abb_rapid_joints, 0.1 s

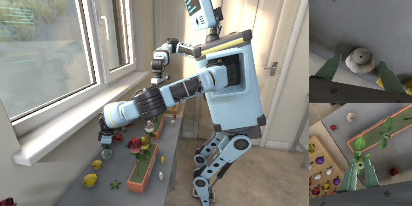R joints 127 20 -111 113 -79 70 -79, 394 -51 223, 0 0 -100, 23 97 0, 16. L joints 96 45 -107 73 79 -57 59, 576 377 32, 16 7 -98, -42 91 0, 76. Torso joints 464. Base. Camera 135 946 590, 26 -89 -39, -96 -27 -3
T_ROB_R: MoveAbsJ [126.9,20.1,-111.3,112.6,-79.5,70.1,-79.0], vmax, fine, tool0;
T_ROB_R: g_MoveTo 16.3;
T_ROB_L: MoveAbsJ [96.4,45.3,-106.7,72.9,78.6,-57.0,58.9], vmax, fine, tool0;
T_ROB_L: g_MoveTo 75.9;
Set_torso [464.0];
Set_base [0.0,0.0,0.0];

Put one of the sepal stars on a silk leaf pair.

T_ROB_R: MoveAbsJ [126.6,20.4,-112.6,112.9,-80.1,69.4,-78.3], vmax, fine, tool0;
T_ROB_R: g_MoveTo 13.7;
T_ROB_L: MoveAbsJ [95.7,44.9,-106.7,72.1,78.5,-56.4,58.6], vmax, fine, tool0;
Set_base [0.1,-0.1,0.0];
